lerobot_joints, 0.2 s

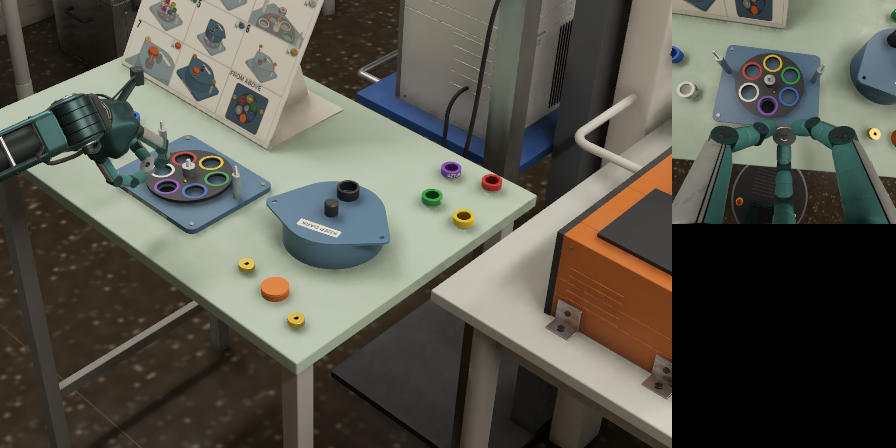R joints 10 -16 119 54 -72 80, 422 56 990, 56 10 -82, -18 -96 -23, 22, tips 0 -18 152, 16 9 151, -18 10 152. Torso joints 843. Base. Camera -207 -1254 1979, 48 63 -61, 80 -60 1
{"j1.pos": 9.6, "j2.pos": -16.0, "j3.pos": 119.0, "j4.pos": 53.7, "j5.pos": -72.5, "j6.pos": 80.0, "grip.pos": 15, "thumb_x.pos": 0.0, "thumb_y.pos": -18.3, "thumb_z.pos": 151.8, "index_x.pos": 16.4, "index_y.pos": 9.4, "index_z.pos": 151.2, "middle_x.pos": -17.6, "middle_y.pos": 10.1, "middle_z.pos": 151.6, "t1.pos": 843.2, "forward.pos": 0.0, "left.pos": 0.0, "turn_left.pos": 0.0}

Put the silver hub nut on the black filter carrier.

{"j1.pos": 8.7, "j2.pos": -14.7, "j3.pos": 118.6, "j4.pos": 52.5, "j5.pos": -73.7, "j6.pos": 81.2, "grip.pos": 5, "thumb_x.pos": 0.0, "thumb_y.pos": -3.5, "thumb_z.pos": 144.9, "index_x.pos": -3.3, "index_y.pos": -0.4, "index_z.pos": 139.6, "middle_x.pos": 2.9, "middle_y.pos": -0.9, "middle_z.pos": 140.6, "t1.pos": 843.2, "forward.pos": -0.2, "left.pos": 0.0, "turn_left.pos": 0.0}
